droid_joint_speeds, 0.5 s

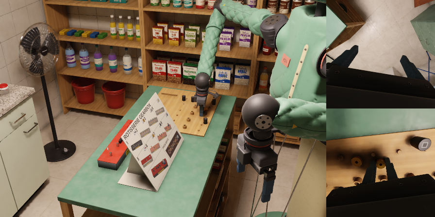R joints 63 92 -112 133 -128 55 -96, 342 -485 24, 0 0 -100, 52 86 0, 24. L joints 116 76 -105 101 98 -98 25, 694 580 486, 0 0 -100, 0 100 0, 110. Torso joints 887. Base. Camera 1138 1199 1135, -27 -82 -50, -94 33 -3

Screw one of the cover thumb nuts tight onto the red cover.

[0.07, 0.13, 0.17, 0.12, 0.22, 0.17, -0.17, 1.00, 0.00, 0.00, 0.00, 0.00, 0.00, 0.00, 0.00, 0.00, 0.000, 0.000, 0.000, 0.000]
